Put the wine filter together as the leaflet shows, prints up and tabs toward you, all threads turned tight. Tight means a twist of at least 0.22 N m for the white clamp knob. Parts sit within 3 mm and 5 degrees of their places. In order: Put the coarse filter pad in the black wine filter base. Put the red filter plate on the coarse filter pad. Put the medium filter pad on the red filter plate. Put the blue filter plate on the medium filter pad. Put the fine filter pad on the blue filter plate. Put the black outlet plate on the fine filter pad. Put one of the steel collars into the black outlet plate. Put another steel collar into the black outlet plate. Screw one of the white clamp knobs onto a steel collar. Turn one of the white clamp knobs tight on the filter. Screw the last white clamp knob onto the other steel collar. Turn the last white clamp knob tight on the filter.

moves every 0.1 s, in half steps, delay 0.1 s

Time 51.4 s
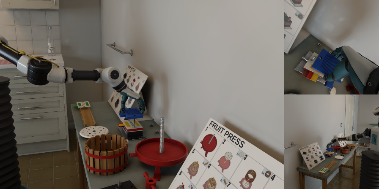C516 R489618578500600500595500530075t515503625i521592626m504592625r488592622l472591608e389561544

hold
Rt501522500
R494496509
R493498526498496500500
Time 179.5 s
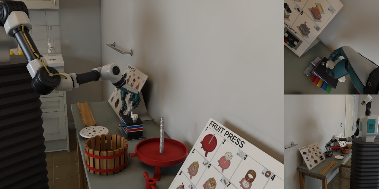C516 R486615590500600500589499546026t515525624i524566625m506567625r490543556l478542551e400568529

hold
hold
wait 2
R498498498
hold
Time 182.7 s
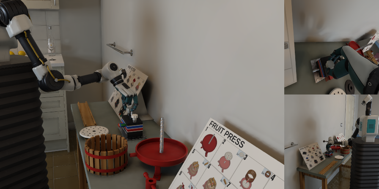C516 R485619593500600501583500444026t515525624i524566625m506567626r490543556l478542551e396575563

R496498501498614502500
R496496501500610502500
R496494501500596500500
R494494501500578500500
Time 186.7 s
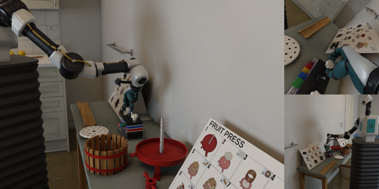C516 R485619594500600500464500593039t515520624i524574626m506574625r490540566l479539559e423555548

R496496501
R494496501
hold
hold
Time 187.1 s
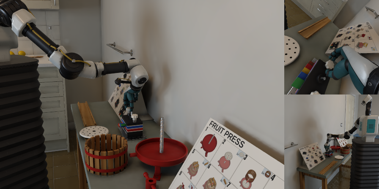C516 R485619594500600500464500593039t515520624i524574626m506574625r490540566l479539559e423556548

hold
R498496500500502500500t500510501i500489500m500489500
R498496500500504500500t500511501i500487500m500488500
R498496500500508500500t500511500i500487500m500487500
R496496501500516500500t500504498i499500499m500501499
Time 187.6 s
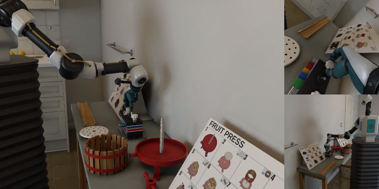C516 R485619594500600500465500594028t515523625i524567626m506567626r490540566l479539559e423556548

R496498499500530498500t501512496i498498498m500499497r500500498l500501498
R498498498500544498500t502519494i498495497m499495496r500500497l501500497
R498496500500562500500t503515496i499494498m499494497
R498496502500578500500t502511497i499495498m500495498r500500497l501501497
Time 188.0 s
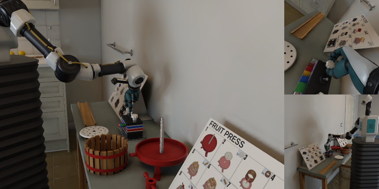C516 R485619593500600499484501599027t514525624i524567625m506567625r490540564l479539558e419558541

R496496503500586498500t502510498r500500497l501500497
R496494503502588498500t502511497
R496494503502586500500t502514497i499493499m500494498r500500497l500500498
R496496503502586500500t503516496m499493498l500500498
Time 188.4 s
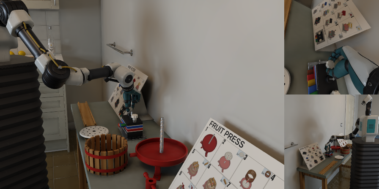C516 R485619593500600499539501592027t514525624i524567625m506567625r490540561l479539554e410562529

R496496503500588498500i499492498r500501497
R496496503500594498500t503518495i499490497m500490497l500501498
R498496502500604500500m500490497
R498496502500612500500r499501499
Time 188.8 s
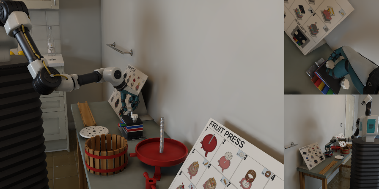C516 R485619594500600501589500546026t514526624i524567625m506567625r491541558l479540552e397572536

R498496502498616500500
R498496502498616500500t504518496r499501499l500501499
R496496503498616500500
R496496503498616500500
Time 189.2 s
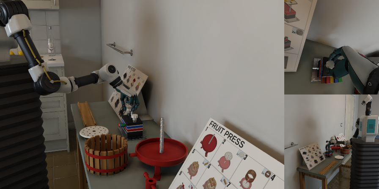C516 R485619594501600501595500469026t514526624i524566625m506567625r490542557l478541551e395576557

R496496503498616502500t504518495r500502499
R496496503498618502500
R496496503498616502500
R496496503498610502500
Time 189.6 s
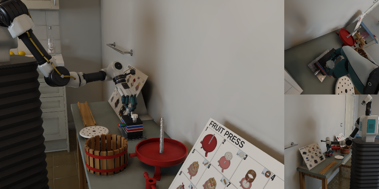C516 R485619593501600501553501415026t515526624i524566625m506567625r490543556l478541551e401571573

R496494503498588502500
R496494503498572502500
R496496503500562502500
R496494503500550502500
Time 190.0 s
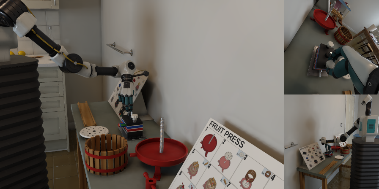C516 R485619594501600500491500400026t514526624i524567625m506567625r490543556l478541551e414557587

R495494503500530502500
hold
hold
R496494501500486502500t503514496i498491498m500491497
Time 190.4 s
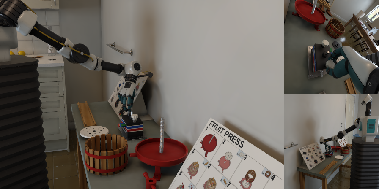C516 R485619594501600499468500405026t515526624i524567625m506567625r490543556l478541551e420548592

R496496503500470502500t501506499i499496499m500496499
R496496503500448502500t500499500i500501500m500501500
R496496503500430502500t499497500i501503500m500503500
R496496501500408502500t500495500i500504500m500504500
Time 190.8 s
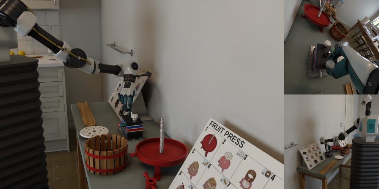C516 R485619594501600500486500401028t515526624i524568625m506568626r490543556l478541551e416555588

R496496501500396500500t500494500i500505500m500505500r500498504l500499501
R494496499500392500500t500496500r500499503l500498505
R494496499498390500500r500498507l500499504
R496496499498390500500r500500504l501499506
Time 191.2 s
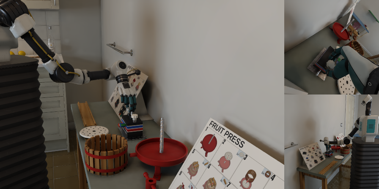C516 R485619594500600500559500419039t515520624i524574625m506574626r490542559l478540553e399573570

R498498498500390500500m501500500r500500504
R498498498500390500500r500500502l501499504
R498498500500390500500r500500502l500500502
R498498500500390500500
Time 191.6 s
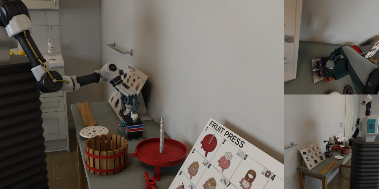C516 R485619594500600499598499483040t515519624i524574625m507574626r490541564l479539558e394576549

R498498500502392502500r500499501l500500501
R498496500502396502500r500499501
R498496500502400502500
R500496500500406502500r500499501
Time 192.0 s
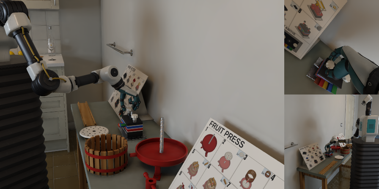C516 R485619594501600499589500546040t515519624i524574625m507574626r490541565l478539559e398571535

R500498500500414502500
R500496502502416502500
R500498500500416502500
R500496500500414502500
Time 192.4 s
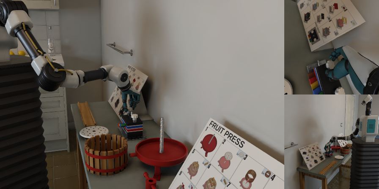C516 R485619594501600499538500592040t515519624i524574625m507574626r490540566l478539560e411561530

R500496500500410502500
R500494500500404502500
R496494503501418504500
R495494505501452504500
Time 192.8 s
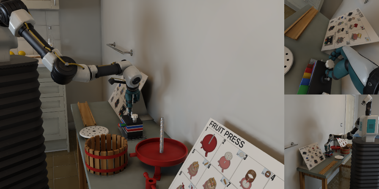C516 R486619593502600500476501597040t515519624i524574625m507574626r490540566l478539560e421556545

hold
hold
hold
R496494499
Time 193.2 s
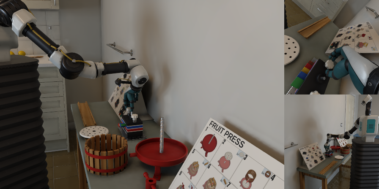C516 R485619594500600500464500593040t515519624i524574625m507574626r490540566l478539560e423556549

Rt500505500i499495500m500494500
R496496501500502500500t500512500i499488500m500487500
R496496501500504500500i500488500m500487500
R496496501500508500500t500501500i500497500m500498499
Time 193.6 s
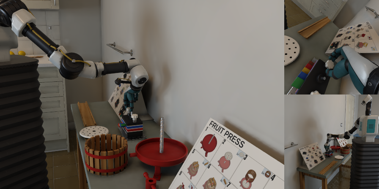C516 R485619594500600500464500593031t515523624i524569626m507569626r490540566l478539560e423556548

R496498501500514500500t501507498i499500499m499500498r500501499l500500499
R498498498500528500500t502515496i499498498m499497497r500500497l501500497
R498498498500542500500t503520495i499494498m499494497
R496496501500562498500t503517495i499493498r500500497l501501497
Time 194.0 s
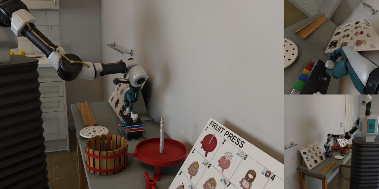C516 R485619594500600500474500597028t514524624i524567625m506567625r490540565l478539559e421557545

R496496501500578498500t503518495i499490497m500491497r500500497l501501497
R496496501502586500500t503518495
R496496503502586500500r500500497l500500498
R496496503502584498500i498491498r500500497l500500498
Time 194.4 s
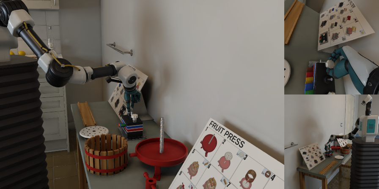C516 R485619593500600500531500595026t514526624i524567625m506566625r490540561l479540555e410561529

R496496503500586498500
R496496503500586500500r500501498l500501498
R497496505500590500500
R496496503500600498500
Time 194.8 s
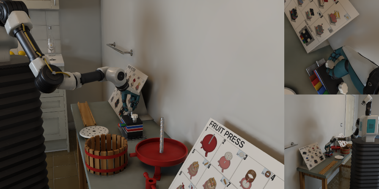C516 R485619593500600500574500568026t513526624i523567625m506566625r490540558l479540553e403567530

R496496503498610498500t505518495r500501499l500501499
R497496505498614498500
R499496504498616500500
R499496504498616500500i499490497r499501499
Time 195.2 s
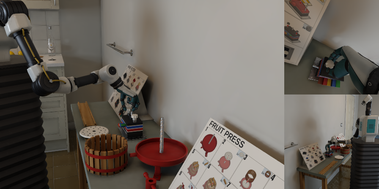C516 R485619593500600500600500501026t514526624i523567625m506566625r490541557l478541551e395575545

R499496504498616500500
R499496504498614500500
R499496504498614500500
R499496504498616500500
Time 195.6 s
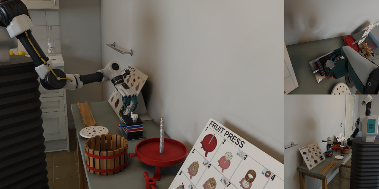C516 R485619593500600501564500423026t514526624i524567625m506566625r490542556l478542551e401572572

R499496504498612500500
R499496504498594500500
R498494502500572500500
R498496502500558502500
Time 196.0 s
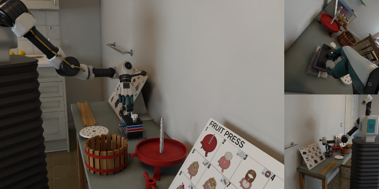C516 R485620593501600500499500400026t514526624i524567625m506567625r490542556l478542551e413558586

R498496502500554502500
R498494502500536502500
R498494502500516500500
hold
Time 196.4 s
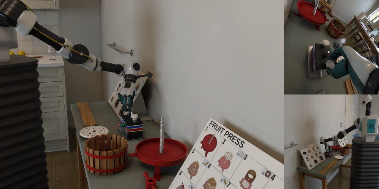C516 R485620594500600500469500405026t514526624i524567625m506567625r490542556l478542551e421547592

hold
R498496502502486500500t504514497i498491498m500493498
R498496502502470500500t502505499i499497499m500497499
R498496502500448500500t500499500i500501500m500501500
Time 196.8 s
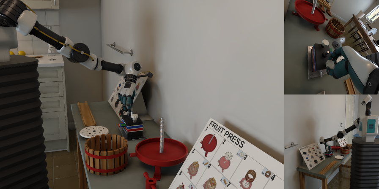C516 R485620594500600500471500404026t514526624i524567625m506567625r490542556l478542551e420549592

R498496502500428500500t499497500i501503500m500503500
R498496502500408500500t499495500i501504500m500505500
R498496500500396500500t500494500i500505500m500505500r500498503l500499503
R496496499498390500500t501496500i500503500m500505500r500498506
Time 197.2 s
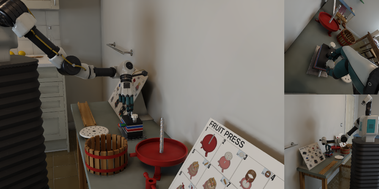C516 R485620594500600500525500403034t514522624i524571625m506571625r490542556l478542551e405568578

R496496499498390500500m500502500r500500505l501498506
R496496499500390500500r500500503
R498496498500390500500r500500502l500500503
R498496498500390500500r500500502l500500502
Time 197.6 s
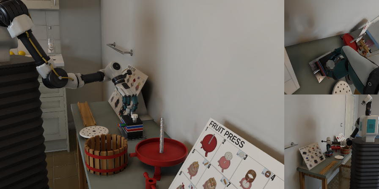C516 R485619594500600500580500440039t515520624i524574625m506574625r490541562l479539557e397575565

R498496500500390500500r500500502l500500502
R498496500502388500500r500500502
R498498500502390500500r500500502
R498498500502396500500
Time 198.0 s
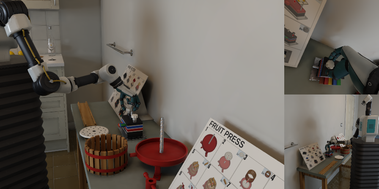C516 R485619594500600499599500512040t515519624i524574625m506574625r490541564l478539559e395575544

R498496500502402502500r500500501
R500496500502408502500
R500496500500412502500
R500496502500414500500
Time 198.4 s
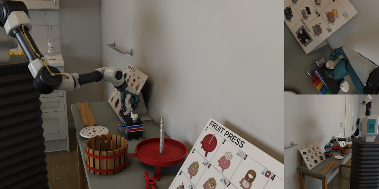C516 R485619594500600499568500573040t515519624i524574625m506574625r490541566l478539559e403566529

R500496502500414502500
R500496500500414502500
R500494500500410502500
R500494500500404502500
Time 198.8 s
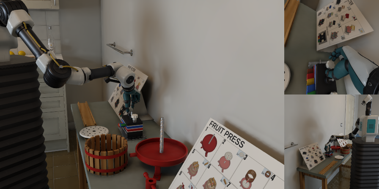C516 R485620594501600499516501599040t515519624i524574625m506574625r490541566l478539559e413560533

R498494502501418504500
R497494505501452504500
R494496501500484502500
hold
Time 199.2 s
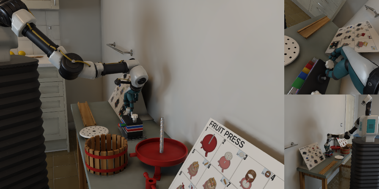C516 R485619594500600500464500593040t515519624i524574625m506574625r490541566l478539559e423556549

hold
hold
hold
R498496502500502500500t500510500i499489500m500489500
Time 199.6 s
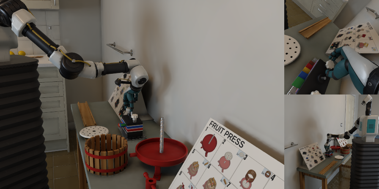C516 R485619594500600500463500593040t515519624i524574625m506574625r490541566l478539559e423556549

R498496502500504500500t500511500i499488500m500488500
R496496501500508500500t500511500i500487500m500488500
R496496501500514500500t500503499i500500499m500502499
R496496499500528500500t501511497i499498498m500500498r500500498l501500498
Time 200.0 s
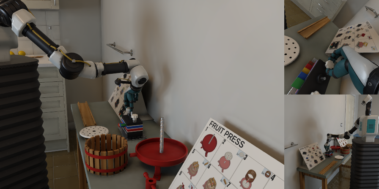C516 R485619594500600500467500594027t514523625i524565627m506565626r490541566l478539559e422556547

R498498498500544500500t503518495i498495497m500497497r500500497
R496496499500564498500m500494497l501500497
R496496501500580498500t504518495i499490497m500491497r500500497
R496496501500586500500r500500497l501500498
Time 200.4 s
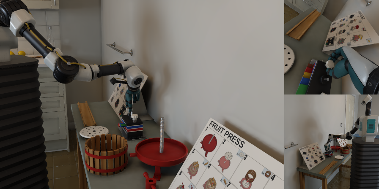C516 R485620593500600499494501600026t514525624i524567625m506567624r490540563l479539557e417558538

R496496503502586500500l500500498
R495496503502584498500r500500497l500500498
R495496503502586498500i498490498l500500498
R496496503500588500500
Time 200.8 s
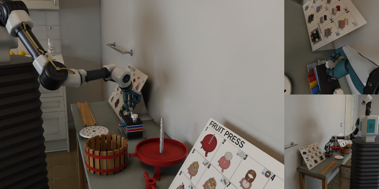C516 R485620593500600500557500582026t513526624i524566625m506566625r490540560l479540554e405565529

R496496503500592500500t506518495r500501498l500501498
R496496503498600498500
R496496503498610498500
R497496505498616500500r500501498l500501499
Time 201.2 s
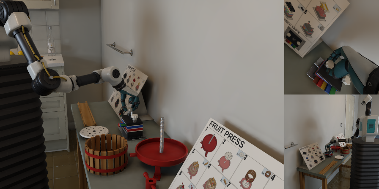C516 R485619593500600501592500539026t514526624i524567626m506566625r490541558l478540552e398572536

R497496505498616500500
R497496505498616500500
R497496505498616500500i498489497r500502499l500501499
R497496505498618500500
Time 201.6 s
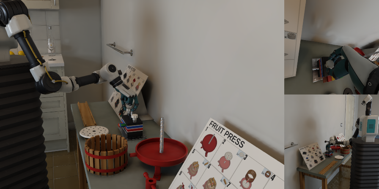C516 R485620593500600501588500452026t514526624i524567626m506566625r490542556l478541551e396575562

R499496504498616500500
R499496504498616502500
R499496504498610502500
R499494504498590502500
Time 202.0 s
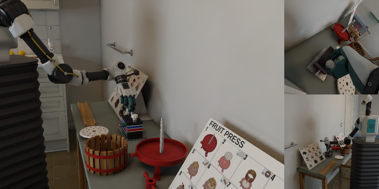C516 R485620593501600501536500407026t514526624i524567626m506566625r490543556l478542551e405568577

R498494502500568500500t506518496
R498496502500558500500
R498496502500554502500
R498494502500536502500
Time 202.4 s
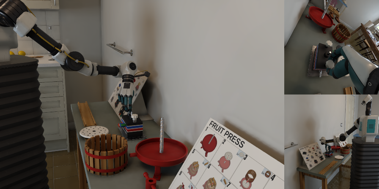C516 R485620593501600500484500401026t514526624i524567626m506566625r490543556l478542551e416555588

hold
hold
R498496502500486500500t504514496i499491497m500493498
R498496502500470500500t502505499i500496499m500497499
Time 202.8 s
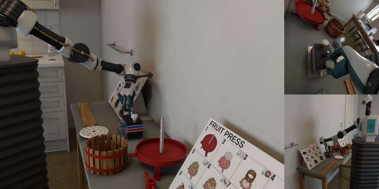C516 R485620594500600500468500405026t515526624i524567626m506566625r490543556l478542551e420547592

R498496502500448500500t500499500i500501500m500501500
R500496502500428502500t499497500i500503500m500503500
R498496502500408502500t500495500i500504500m500505500
R496496501500396500500t500494500i500506500m500506500r500499502l500499501
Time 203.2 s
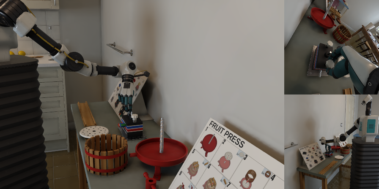C516 R485620594501600500499500400030t515525624i524570626m506569625r490543556l478542551e412559586

R494496499500388500500t500496500i500504500m500505500r500498506l501498505
R494496499500388500500m500502500r500498504l501497505
R498496498500390500500r500498507l501498506
R498496498500390498500i500499500l500500503
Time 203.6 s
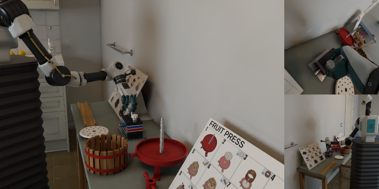C516 R485620594500600500574500433040t515520624i524574626m506574625r490541560l479540555e397575565

R498496498500390498500r500499505l500500503
R498498498500386500500
R498496500500388500500
R498496500500390500500l501500501
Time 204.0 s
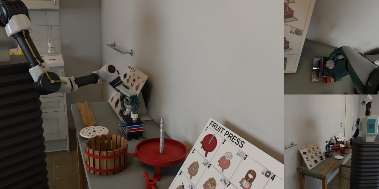C516 R485620594500600500600500493040t515519624i524574626m506574625r490540566l478539558e394576548

R498496500500396500500
R500498500500404502500
R500496502502408502500
R500496500502412502500
